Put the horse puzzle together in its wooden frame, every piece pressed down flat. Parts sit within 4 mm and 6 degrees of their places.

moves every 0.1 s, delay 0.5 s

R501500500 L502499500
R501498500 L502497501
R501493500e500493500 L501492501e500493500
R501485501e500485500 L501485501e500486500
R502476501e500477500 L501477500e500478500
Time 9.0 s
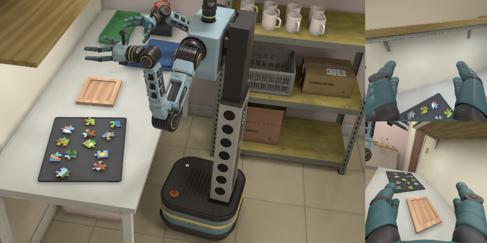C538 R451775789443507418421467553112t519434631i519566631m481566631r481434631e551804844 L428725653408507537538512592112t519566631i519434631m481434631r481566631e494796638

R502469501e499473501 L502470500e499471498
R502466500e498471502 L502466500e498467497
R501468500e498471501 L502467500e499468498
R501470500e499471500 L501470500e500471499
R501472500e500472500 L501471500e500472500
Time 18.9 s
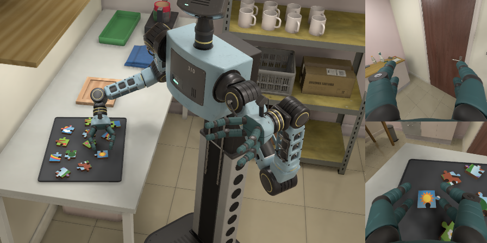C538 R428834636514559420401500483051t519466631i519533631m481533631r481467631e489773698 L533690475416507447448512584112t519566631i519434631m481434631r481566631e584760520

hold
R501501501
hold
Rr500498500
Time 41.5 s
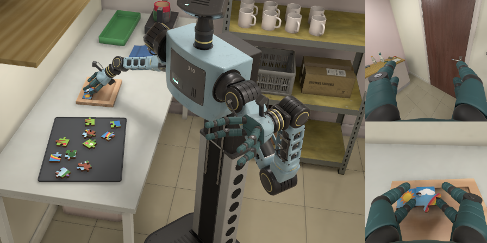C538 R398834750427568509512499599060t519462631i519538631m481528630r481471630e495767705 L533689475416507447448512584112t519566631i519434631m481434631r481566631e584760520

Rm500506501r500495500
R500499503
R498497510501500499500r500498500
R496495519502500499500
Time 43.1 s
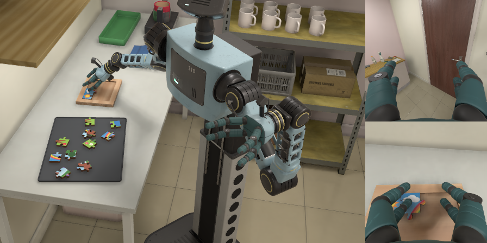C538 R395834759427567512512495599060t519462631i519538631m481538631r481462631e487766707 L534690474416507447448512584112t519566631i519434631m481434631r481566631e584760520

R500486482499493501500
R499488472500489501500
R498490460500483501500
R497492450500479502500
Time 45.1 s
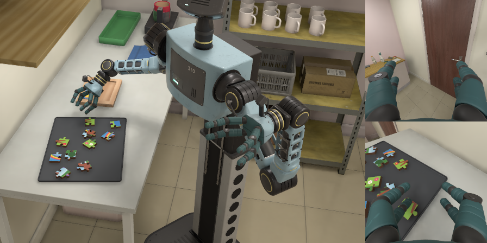C538 R395827695443562446431500573060t519462631i519538631m481538631r481462631e496768704 L533689475416507447448512584112t519566631i519434631m481434631r481566631e584760520

R497501441498475501500
R497502441498475500500
R496505441498475500500
R496507443498476500500
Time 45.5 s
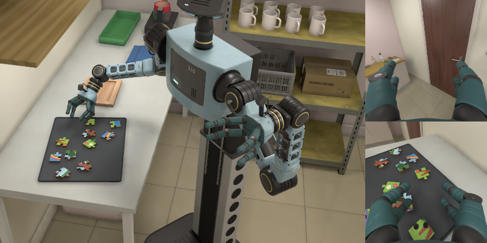C538 R394826675459560432414500551060t519462631i519538631m481538631r481462631e490769703 L533689475416507447448512584112t519566631i519434631m481434631r481566631e584760520

R497509449498479500500
R498510458498482500500
R498510470499487500500
R499509480499491500500
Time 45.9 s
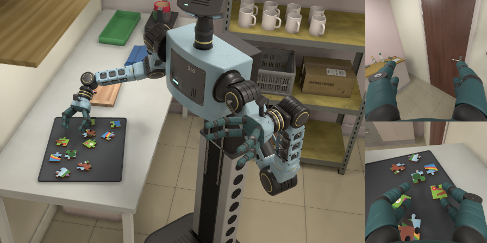C538 R395827656480559422403500526060t519462631i519538631m481538631r481462631e480771700 L533690475416507447448512584112t519566631i519434631m481434631r481566631e584760520

R500506489
hold
hold
hold
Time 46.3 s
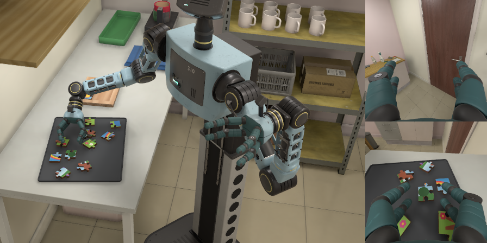C538 R394830639498557418400501502060t519462631i519538631m481538631r481462631e468773694 L533690475416507447448512584112t519566631i519434631m481434631r481566631e584760520

hold
R501506501500500501500t500502500i500497500m500497500r500503500
R501512501t500507499i500490499m500490499r500510499
R501516501t500503500i500496500m500496500r500504500
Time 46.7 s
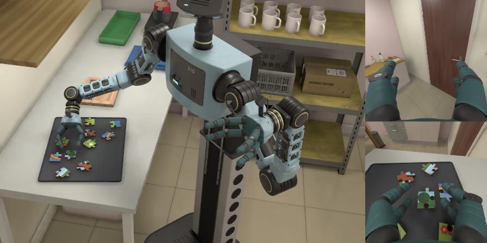C538 R394832635503556417400501497060t519462631i519538631m481538631r481462631e464774690 L533690475416507447448512584112t519566631i519434631m481434631r481566631e584760520

R501516501500500501500t500508499i500488498m500488498r500512498
R501513501t500499500i500503500m500503500r500498500
R500509500
R500505500i500506501
hold
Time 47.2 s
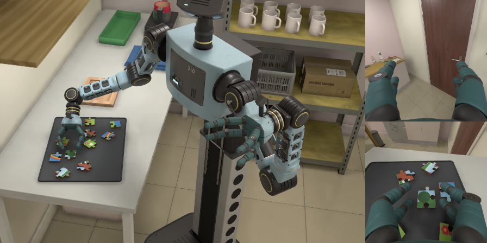C538 R394834635503556417400500497051t519466631i519533631m481533631r481467631e463774690 L533690475416507447448512584112t519566631i519434631m481434631r481566631e584760520

hold
Rr500498500
Rr500497501
hold
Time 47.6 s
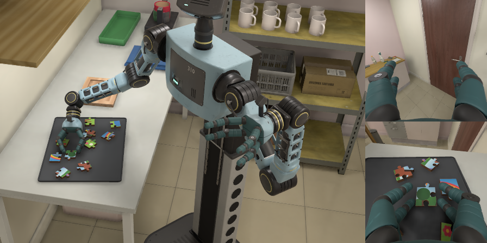C538 R394838635503556417400499497050t519466631i519533631m481533631r481468631e462775687 L533690475416507447448512584112t519566631i519434631m481434631r481566631e584760520

Rt500505500i500495500m500495500r500504501
hold
Rt500505500i500495500m500495500r500505500
Rt500505500i500495500m500495500r500505500
Rt500504500i500495500m500495500r500505500
Rr500505500
Rr500505500
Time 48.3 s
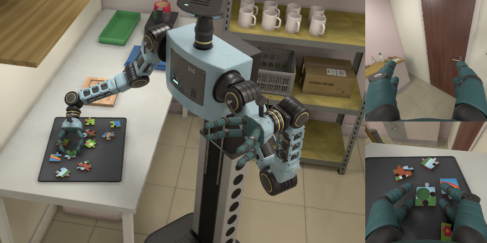C538 R394838635503556417400500497049t519468631i519533631m481533631r481467631e462775687 L533690475416507447448512584112t519566631i519434631m481434631r481566631e584760520

Rt500501499i500497499m500497499r500504499
Rt500505499i500491498m500491498r500510498
Rt500510498i500484496m500484496r500518496
R500498501t500511497i500482494m500480494r500522494
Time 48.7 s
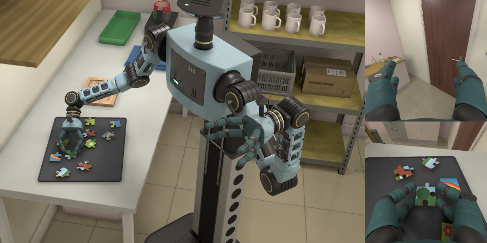C538 R395838635503556417400500497038t519474631i519527631m481528631r481469631e462775687 L533690475416507447448512584112t519566631i519434631m481434631r481566631e584760520

R500494501t500496501i500506501m500500501r500506500
R501487502i500512503r500506500
R502481506499502500500r500507500
R503478512499506500500r500507500
R505478521499510500500m500496499r500507499
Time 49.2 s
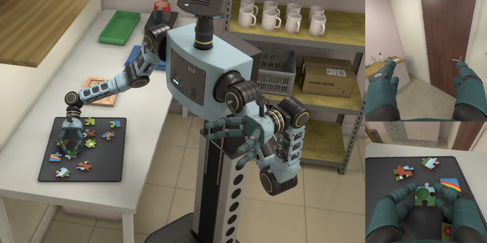C538 R395838635503556417400500497024t519479630i519519630m481525631r481469631e462775687 L533690475416507447448512584112t519566631i519434631m481434631r481566631e584760520

R507481531500515500500m500495499r500507499
R509484541500519500500
R510487548500523500500m500493498r500508498
R511490552499525501500
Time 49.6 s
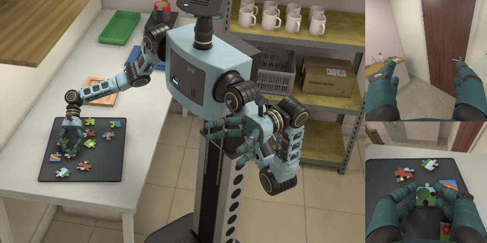C538 R394835636502556418400500497031t519476631i519522630m481528632r481471632e463774689 L533690475416507447448512584112t519566631i519434631m481434631r481566631e584760520

R511493554499526501500m500492498
R512496555500526500500m500491498r500508498
R511498555500526500500m500490498
R511499554500526500500r500509498e538493501
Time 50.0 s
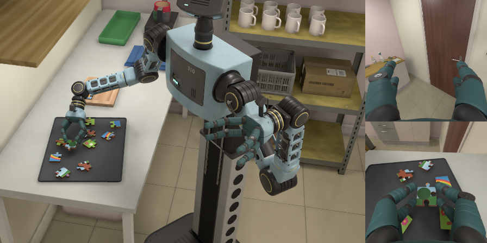C538 R396829644491556418401500511034t519475631i519525631m481529632r481473632e473773696 L533690475416507447448512584112t519566631i519434631m481434631r481566631e584760520

R511500554500526500500m500489498
R511500554500526500500m500488498
R511500554500526500500
R511500553500526501500m500487497r500510497
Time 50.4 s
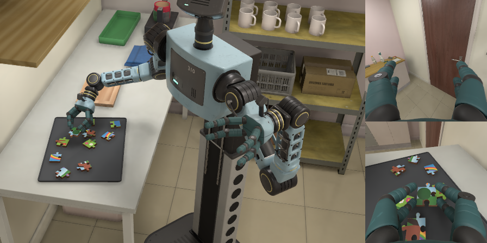C538 R398826661468556424408500538034t519475631i519525631m481529631r481473631e488772700 L533690475416507447448512584112t519566631i519434631m481434631r481566631e584760520

R511500553500527501500
R511500553500527500500m500487497r500511497
R511500553500526500500m500487497r500512497
R510500553501526500500m500486497
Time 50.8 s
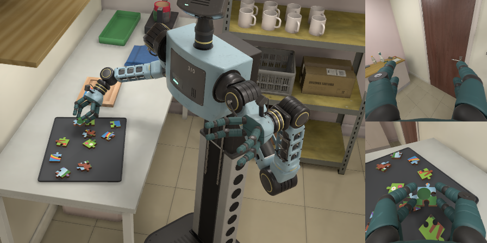C538 R400826679448556436423500563034t519475631i519525631m481529631r481473631e500770700 L533690475416507447448512584112t519566631i519434631m481434631r481566631e584760520

R510501553501526500500r500513497
R510503553501526500500m500485496
R510505553500526500500r500514497
R511507552500526500500
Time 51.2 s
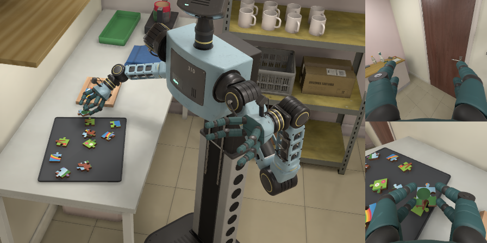C538 R403826697431556454444500583034t519475631i519525631m481528631r481472631e508769698 L533689475416507447448512584112t519566631i519434631m481434631r481566631e584760520

R510509549500525500500m500484496r500515497
R508510543501522500500
R506510533501517500500
R504510523500512500500m500483496r500516496
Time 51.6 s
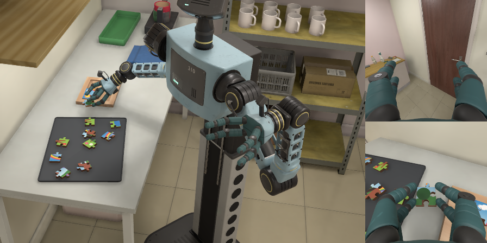C538 R405826715421556476470500595034t519475631i519525631m481528631r481472631e512768695 L533689475416507447448512584112t519566631i519434631m481434631r481566631e584760520

R502508514500507500500r500517496
hold
Rm500483496r500518496
hold
